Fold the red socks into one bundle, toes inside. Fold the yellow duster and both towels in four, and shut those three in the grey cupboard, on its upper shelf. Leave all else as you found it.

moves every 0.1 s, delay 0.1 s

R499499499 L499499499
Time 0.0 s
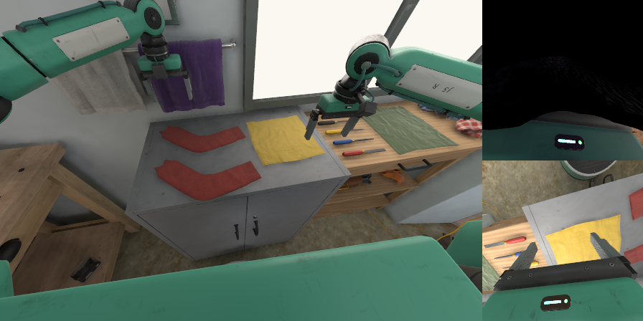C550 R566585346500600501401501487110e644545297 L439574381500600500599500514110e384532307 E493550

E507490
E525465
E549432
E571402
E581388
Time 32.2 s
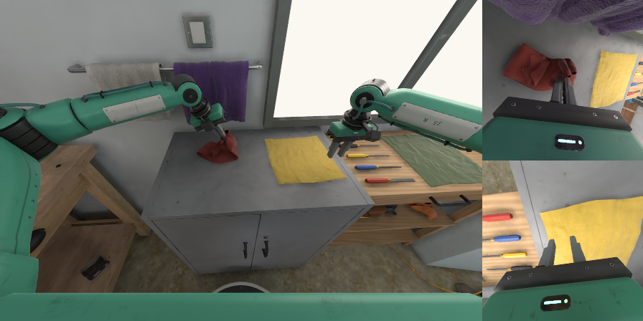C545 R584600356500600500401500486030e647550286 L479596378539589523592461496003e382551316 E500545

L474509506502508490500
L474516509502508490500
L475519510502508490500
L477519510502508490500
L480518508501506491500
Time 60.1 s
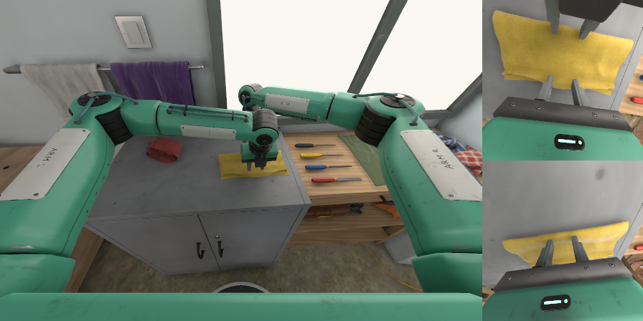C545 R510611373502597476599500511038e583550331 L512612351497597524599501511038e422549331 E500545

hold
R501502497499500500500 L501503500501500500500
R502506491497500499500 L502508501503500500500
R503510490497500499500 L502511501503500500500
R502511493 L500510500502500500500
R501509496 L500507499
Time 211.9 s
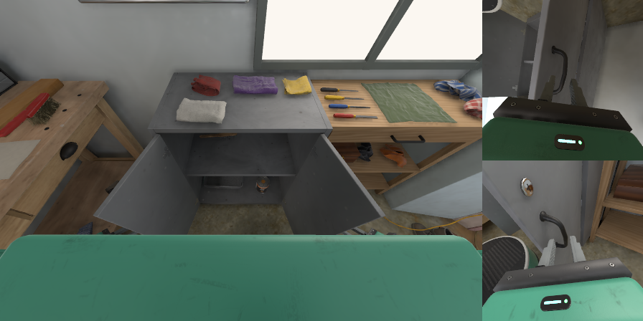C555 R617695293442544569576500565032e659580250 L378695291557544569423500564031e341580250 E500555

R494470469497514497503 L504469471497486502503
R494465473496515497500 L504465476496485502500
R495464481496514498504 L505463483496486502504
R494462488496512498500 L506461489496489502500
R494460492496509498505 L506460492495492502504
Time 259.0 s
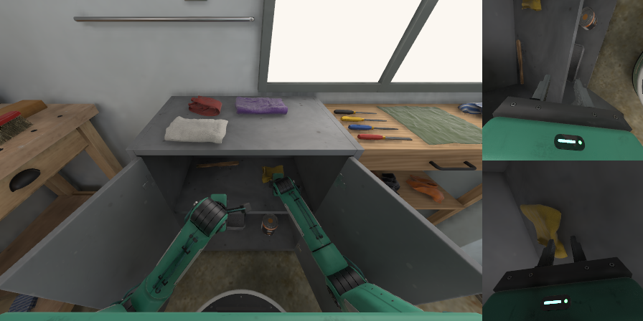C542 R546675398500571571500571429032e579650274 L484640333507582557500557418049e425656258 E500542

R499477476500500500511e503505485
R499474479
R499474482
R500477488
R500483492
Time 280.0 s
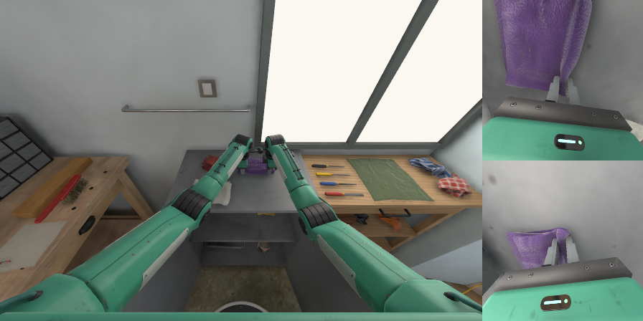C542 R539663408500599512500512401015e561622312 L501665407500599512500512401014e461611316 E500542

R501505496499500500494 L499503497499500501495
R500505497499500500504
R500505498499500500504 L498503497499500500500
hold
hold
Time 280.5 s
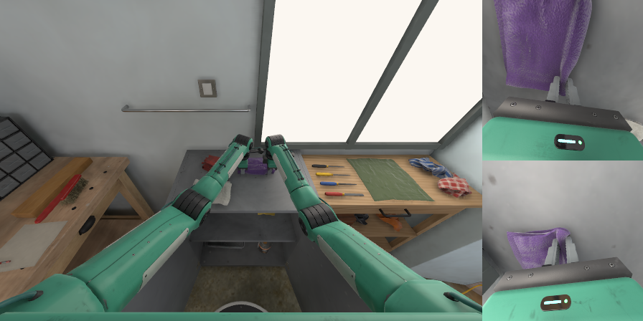C542 R539663408500599512500512401014e561623311 L501665407500599512500512401014e461611316 E500542

hold
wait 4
R501495497500500499500 L499494497501500500500
R501485497503500499500 L498483497503500500500
R501473496506500500504 L498471497505500500500
R501462493508500500500 L499462494508499500504
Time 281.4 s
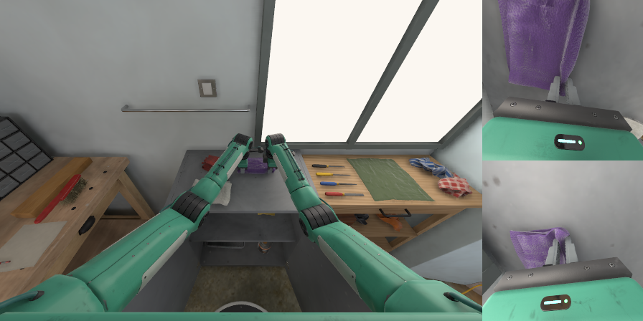C542 R539661407500599514500514401012e561623310 L500662406500599514500514401012e460613314 E500542

R502458488509500500504e505509492 L500458488510499500500
R502461484510500500500e505512489 L500461482510500500500
R502467480509500500500 L500467479509500501500
R503475476508500500500 L501475476508500500500
R504482473508500500500 L501481472507500500500e496519484
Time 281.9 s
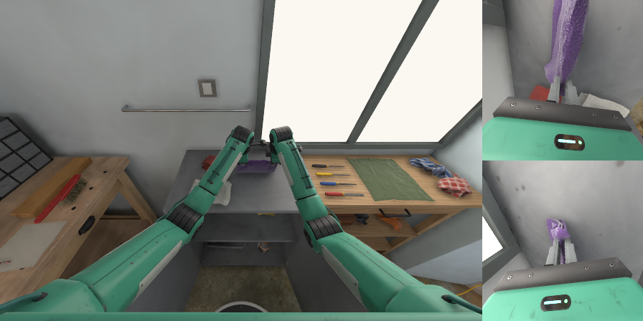C542 R540641401500595530500530405010e565630304 L501642400500595530500530405012e454622309 E500542

R503486471507500500500 L501486471506500500504
R502491474505500499500 L500491475505499501500
R502495481503500499500 L500496480503499501500
R501499490 L499499489502500500500
R501500497500500500500
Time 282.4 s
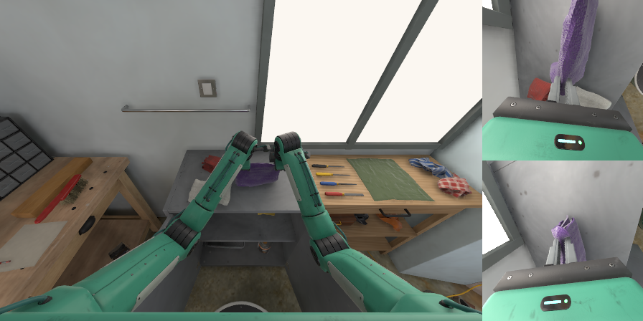C542 R542634388500591541500541409010e570639295 L502635387500591541500541409011e452632301 E500542

hold
hold
R500499499
hold
hold
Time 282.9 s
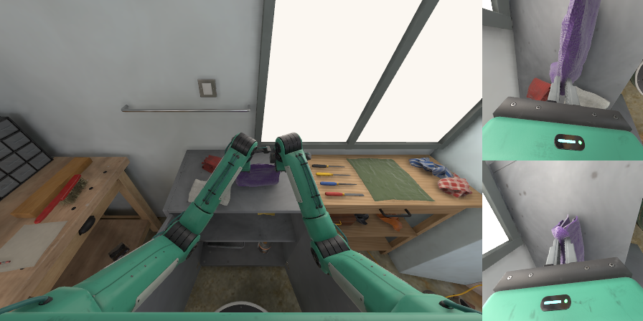C542 R542634387500591541500541409010e570639294 L502636385500591541500541409011e452632300 E500542

hold
hold
hold
hold
hold
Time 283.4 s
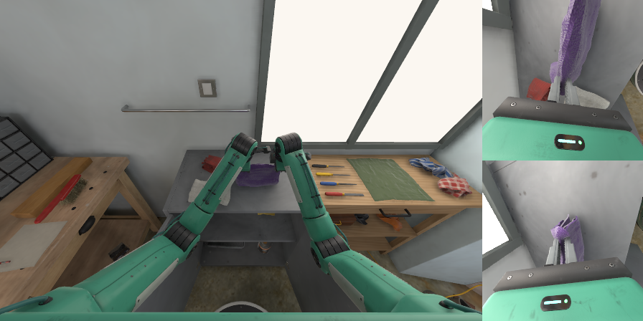C542 R542634387500591541500541409010e570639294 L502636385500591541500541409011e452632300 E500542

hold
hold
hold
hold
hold
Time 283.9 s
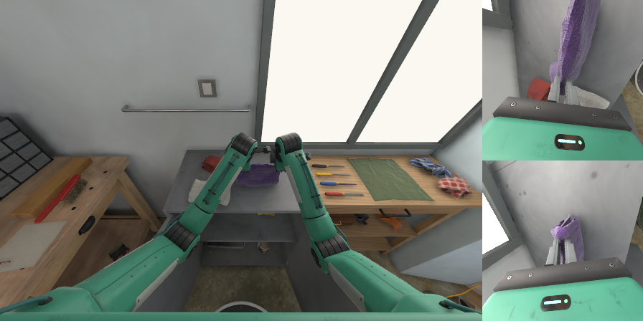C542 R542634387500591541500541409010e570639294 L502636385500591541500541409011e452632300 E500542

hold
hold
hold
hold
hold
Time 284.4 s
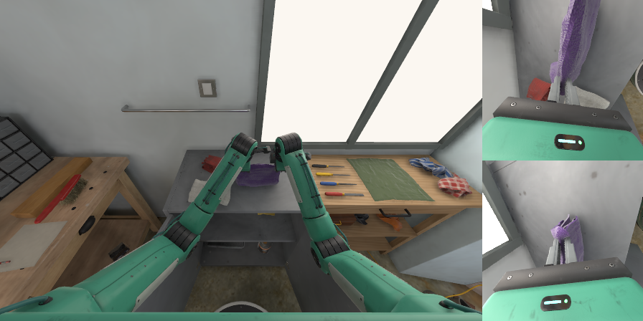C542 R542634387500591541500541409010e570639294 L502636385500591541500541409011e452632300 E500542

hold
hold
hold
hold
hold
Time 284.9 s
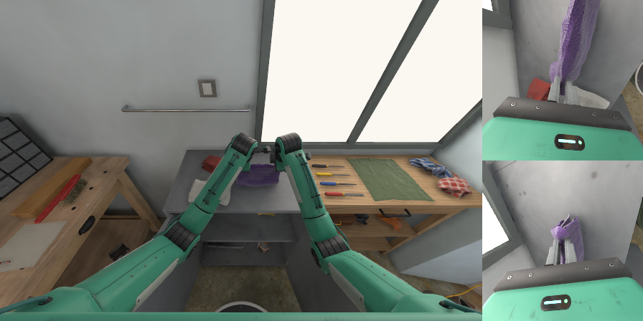C542 R542634387500591541500541409010e570639294 L502636385500591541500541409011e452632300 E500542

hold
hold
hold
hold
hold
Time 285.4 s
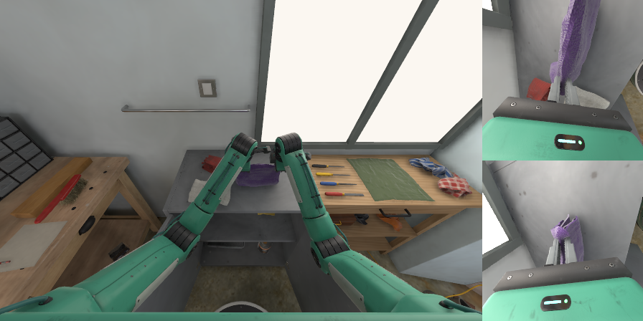C542 R542634387500591541500541409010e570639294 L502636385500591541500541409011e452632300 E500542

hold
hold
hold
hold
hold
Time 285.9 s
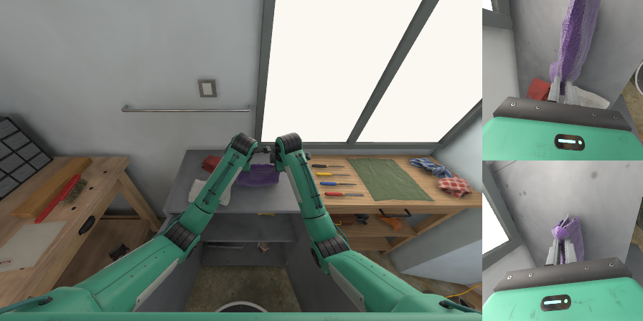C542 R542634387500591541500541409010e570639294 L502636385500591541500541409011e452633300 E500542

hold
R501497490502500500500 L499497490501499500500
R502495479503500500500 L500494479502499500500
R503493467504500500500e504514480 L501492468504500501500
R503492461505500500500 L501492461505500501500
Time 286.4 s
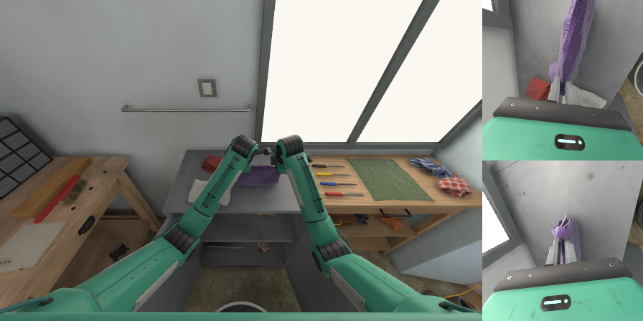C542 R542634382499590543500543410010e571641290 L502635381500590543501543410011e451635297 E500542

R503494458505500499500 L501495457505500500500
R504496457505500499500 L502497457505500500500
R504499457504500500504 L502499457504499501500
R504501457503500500500e507514467 L501501457503499501500
R503503456503501500500e506513465 L501503457502499500500
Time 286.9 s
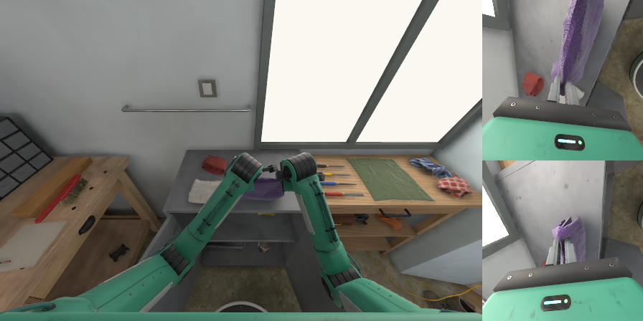C542 R544631361499586551501551414010e576650275 L504632359500586551500551414011e448644287 E500542

R503504456503501499500e508512464 L501504457502500500500
R503507457502500499500e510510462 L501507457502500501500
R502509459501500500500e510508461 L501510459502499501500
R502512463501500500500e511506459 L500513463
R502515468e511505460 L499515468501500500500
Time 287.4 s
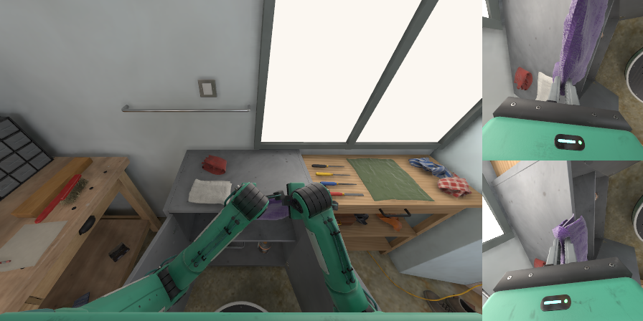C542 R545634338499584555500555416010e580656255 L506635337500583555500555417011e445651274 E500542

R501514475 L499514475
R501511482501501499500 L499511482500499501504
R501506491 L499506491
R501503497500500500500
L499501500500500500500
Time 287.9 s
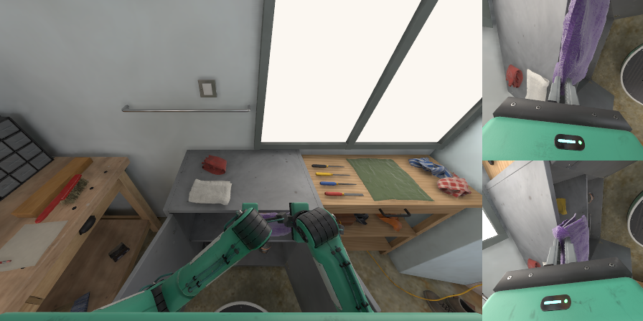C542 R546640326500583556500556417010e585658239 L506641325500583556500556417010e441655266 E500542

hold
hold
hold
hold
hold
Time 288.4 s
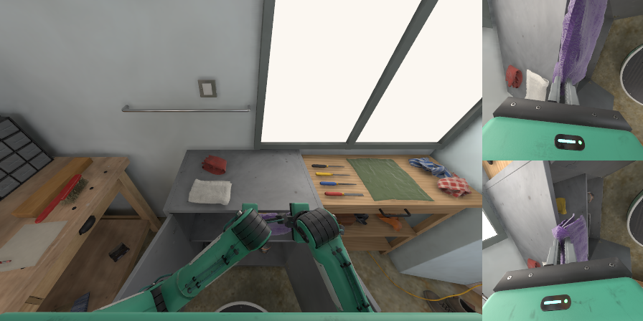C542 R546640326499583556500556417010e585658239 L506641325500583556500556417010e441655265 E500542

hold
hold
hold
hold
hold
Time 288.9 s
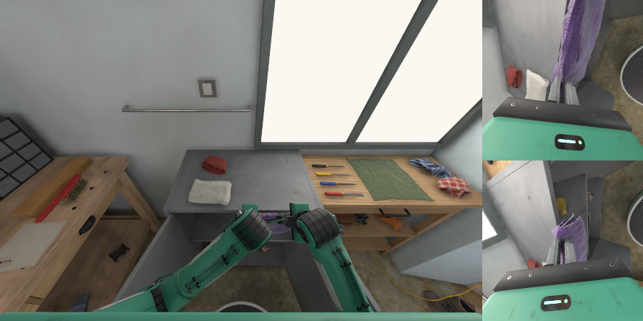C542 R546640326499583556500556417010e585658239 L506641325500583556500556417010e441655265 E500542

hold
hold
hold
hold
R500503500e499503502 L498503500e502504499
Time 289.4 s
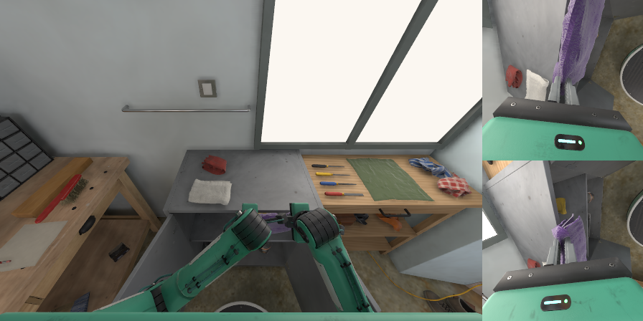C542 R546640326499583556500556417010e585658239 L506641325500583556500556417010e441655265 E500542

R500507500e499507502 L498507500e502508499
R500510500e500511502 L499510501e501511500
R500513500e500514502 L499513501e501513501
R501517500e500517501 L498517500e500517501
R501520500e500520501 L498520500e500520501
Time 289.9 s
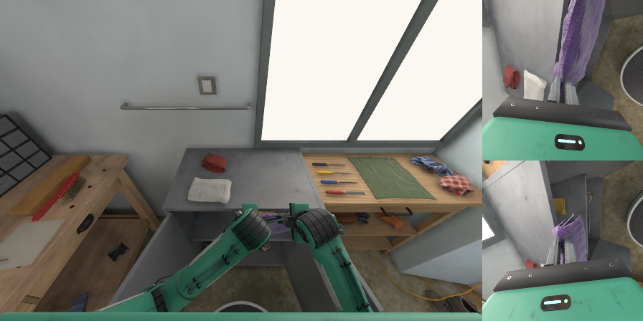C542 R545640326499583556500556417010e585658239 L506641325500583556500556417010e442655264 E500542

R500523500e501521500 L499523500e499521500
R500526500e502521497 L499526501e498521499
R500525500e502520497 L498525501e497521499
R501522500e501520500 L498522500e499520500
R501520501e500521502 L499520500e500520501
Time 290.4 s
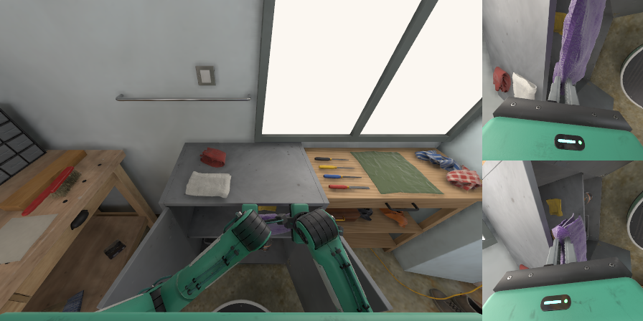C542 R545642326499583556500556417010e585657237 L506643325500583556500556417010e441655264 E500542

R501520501e499521502 L499519500e501520501
R500520500e500521502 L498520500e500520501
R500521500e501521501 L498521500e500520501
R500522500e501521500 L499522500e500521501
R501521500e500521501 L499520500e501521502
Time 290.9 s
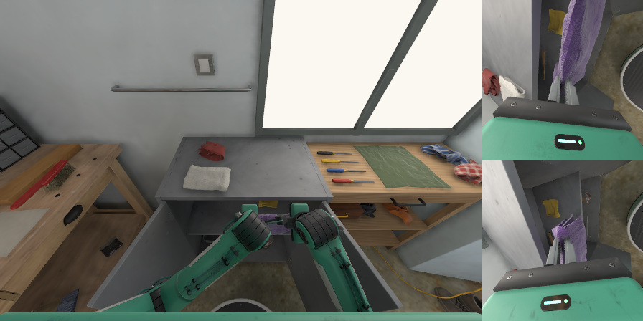C542 R545642326499583556500556417010e585657238 L506643325500583556500556417010e441656264 E500542

R501520500e500521502 L499520501e500521501
R500520501e500521502 L499520501e500520501
R500520501e500520502 L498520500e500520501
R501521500e500520501 L498520500e500520501
R501521500e500521501 L499521500e500520501
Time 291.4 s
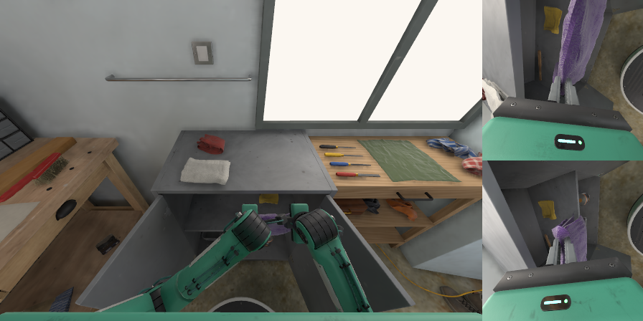C542 R545642326499583556500556417010e585657238 L506643325500583556500556417010e441655264 E500542

R501520500e500521502 L499520500e500520502
R500521501e500521501 L498521501e500520501
R500521501e500521501 L498521501e500520501
R501521500e500520501 L499521500e500520501
R501520500e500520501 L499520500e500520501
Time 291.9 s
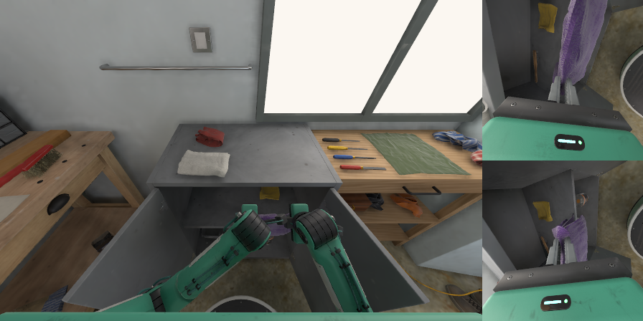C542 R545642326499583556500556417010e585657237 L506643325500583556500556417010e441656264 E500542

R500519500e500520502 L499519501e501520501
R500520501e500520501 L498520501e500520501
R501520501e500520501 L498520500e500520501
R501520500e500520501 L499520500e500520501
R501520500e500520501 L499520500e500520501
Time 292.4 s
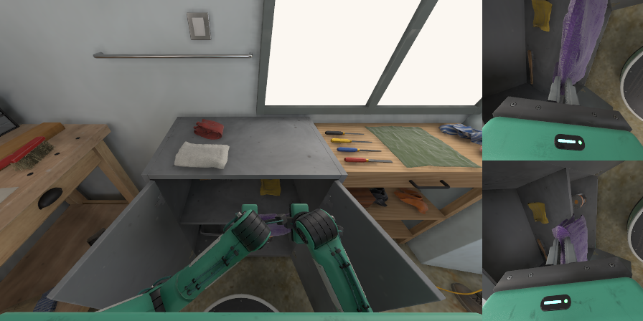C542 R546642326499583556500556417010e585659237 L506643325500583556500556417010e441657264 E500542

R500521500e500520501 L499520501e500520501
R500520501e500520501 L499520501e500520501
R501519501e500520502 L499519501e500520502
R501520501e500520502 L499519500e500520502
R500521500e501520501 L499520500e500520501
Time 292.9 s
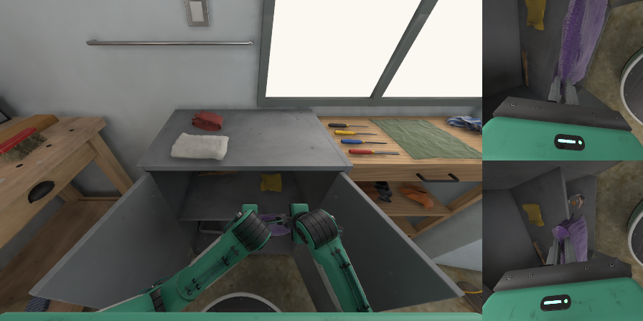C542 R546642326499583556500556417010e585658238 L506643325500583556500556417010e441655264 E500542

R500520500e500520501 L498520500e500520501
R501520500e500520501 L498520501e500520501
R501521501e500521501 L499521501e500521501
R501519501e500521503 L499519501e501520502
R501516500e499521505 L499516500e502519503
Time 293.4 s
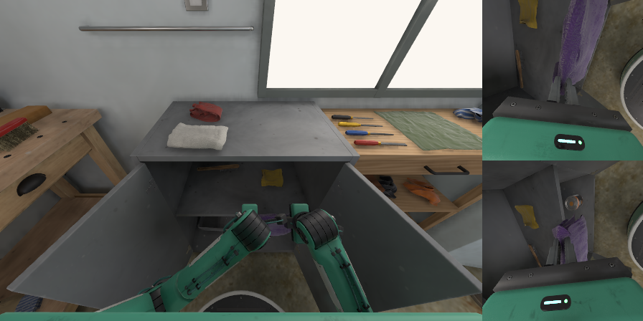C542 R546642326499583556500556417010e585657238 L506643325500583556500556417010e441655264 E500542

R500513500e498518506 L499512500e503517504
R500509501e499512504 L499509501e502512502
R501505501e500506501 L498505501e500506501
hold
R500501500
